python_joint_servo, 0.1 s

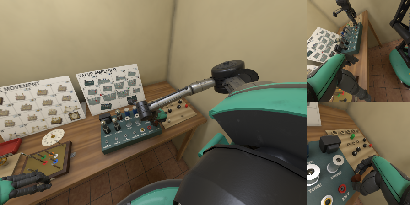R joints 81 61 -109 125 48 -101 147, 355 -285 94, 0 0 -100, 23 -97 0, 27, tips 15 26 124, 24 68 125, 6 68 125, -10 41 64, -21 38 57. L joints 100 92 -116 128 108 -50 -52, 316 243 163, 0 0 -100, -26 97 0, 96, tips 15 12 123, 21 -106 124, 4 -106 125, -13 -107 122, -28 -104 102. Torso joints 384. Base. Head -37 42. Camera 75 -50 589, 58 -45 -68, -60 -80 1
right.servo_j([1.408, 1.056, -1.905, 2.174, 0.844, -1.768, 2.568])
right.gripper.move(0.027)
right.move_thumb(0.015, 0.026, 0.124)
right.move_index(0.024, 0.068, 0.125)
right.move_middle(0.006, 0.068, 0.125)
right.move_ring(-0.010, 0.041, 0.064)
right.move_little(-0.021, 0.038, 0.057)
left.servo_j([1.741, 1.614, -2.023, 2.228, 1.892, -0.874, -0.911])
left.gripper.move(0.096)
left.move_thumb(0.015, 0.012, 0.123)
left.move_index(0.021, -0.106, 0.124)
left.move_middle(0.004, -0.106, 0.125)
left.move_ring(-0.013, -0.107, 0.122)
left.move_little(-0.028, -0.104, 0.102)
torso.move(0.384)
base.move(0.000, 0.000, 0.000)
head.move(-0.645, 0.733)

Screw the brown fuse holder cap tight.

right.servo_j([1.454, 1.222, -2.016, 2.314, 0.558, -1.528, 2.163])
right.move_thumb(0.014, 0.026, 0.124)
right.move_ring(-0.010, 0.040, 0.065)
right.move_little(-0.021, 0.038, 0.058)
left.servo_j([1.740, 1.612, -2.025, 2.228, 1.891, -0.872, -0.911])
torso.move(0.385)
